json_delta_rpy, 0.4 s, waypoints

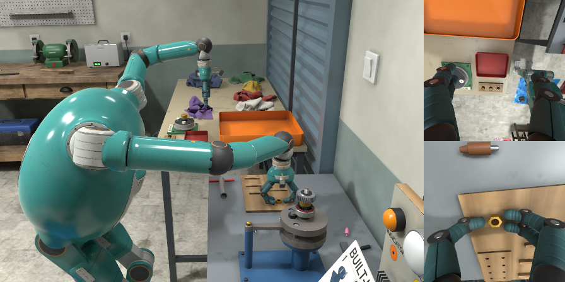R 617 -1 10, 0 0 -100, -100 5 0, 28, tips 0 -23 130, 12 22 130, -12 22 130. L 362 499 252, 1 0 -100, 0 -100 0, 126, tips 0 75 145, 12 -74 147, -12 -74 147. Base. Camera 392 -1140 726, -1 92 -38, 100 0 -2

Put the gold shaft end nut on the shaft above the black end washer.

{"right": {"position": {"x": -0.3, "y": -0.1, "z": 0.2}, "grip": 0.14, "thumb": {"thumb_x": 0.0, "thumb_y": 5.0, "thumb_z": 0.0}, "index": {"index_x": 0.0, "index_y": -6.8, "index_z": 0.0}, "middle": {"middle_x": 0.0, "middle_y": -6.5, "middle_z": 0.0}}, "left": {"position": {"x": 0.1, "y": 0.0, "z": -0.1}, "rotation": {"roll": 0.2, "pitch": 0.5, "yaw": 0.0}}, "base": {"forward": 0.2, "left": -0.2, "turn_left": 0.1}}
